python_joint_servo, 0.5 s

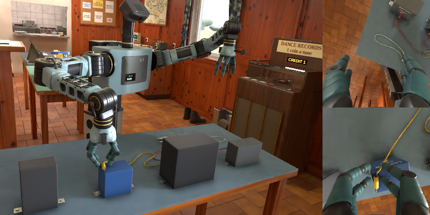R joints 97 81 -103 86 98 -88 -49, 431 -480 112, -8 10 -99, 59 81 3, 22, tips 19 -19 131, 19 19 131, -19 19 131, -19 -19 131. L joints 113 49 -83 83 -77 115 -52, 487 277 359, 0 0 -100, 0 -100 0, 112, tips 19 66 131, 19 -66 131, -19 -66 131, -19 66 131. Torso joints 724. Base. Camera 1073 -1051 571, -56 77 -29, 79 61 9
right.servo_j([1.692, 1.408, -1.802, 1.507, 1.705, -1.529, -0.854])
right.gripper.move(0.022)
right.move_thumb(0.019, -0.019, 0.131)
right.move_index(0.019, 0.019, 0.131)
right.move_middle(-0.019, 0.019, 0.131)
right.move_ring(-0.019, -0.019, 0.131)
left.servo_j([1.970, 0.856, -1.448, 1.456, -1.340, 2.016, -0.901])
left.gripper.move(0.112)
left.move_thumb(0.019, 0.066, 0.131)
left.move_index(0.019, -0.066, 0.131)
left.move_middle(-0.019, -0.066, 0.131)
left.move_ring(-0.019, 0.066, 0.131)
torso.move(0.724)
base.move(0.000, 0.000, 0.000)

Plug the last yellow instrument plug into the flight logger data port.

right.servo_j([1.692, 1.408, -1.803, 1.508, 1.704, -1.528, -0.853])
right.gripper.move(0.007)
right.move_thumb(0.019, -0.011, 0.131)
right.move_index(0.019, 0.011, 0.131)
right.move_middle(-0.019, 0.011, 0.131)
right.move_ring(-0.019, -0.011, 0.131)
